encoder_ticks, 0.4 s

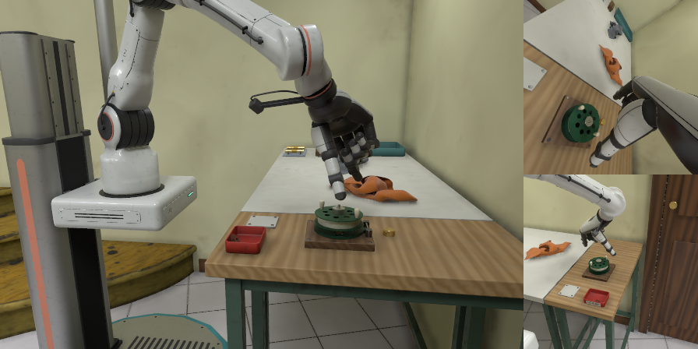R joints 29 20 100 29 70 -153, 630 -152 122, 32 -11 -94, 29 96 -1, 100, tips 21 -16 175, 21 149 176, 8 62 107, -14 57 94, -30 55 84. Torso joints 443. Base. Camera 564 -911 310, -15 96 -22, 99 15 -2
2376,2277,3191,2374,2840,305,100,21,-16,175,21,149,176,8,62,107,-14,57,94,-30,55,84,443,0,0,2048

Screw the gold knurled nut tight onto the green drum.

2359,2334,3111,2310,2899,322,79,22,0,177,21,136,178,8,62,106,-14,57,94,-30,55,84,443,0,0,2048
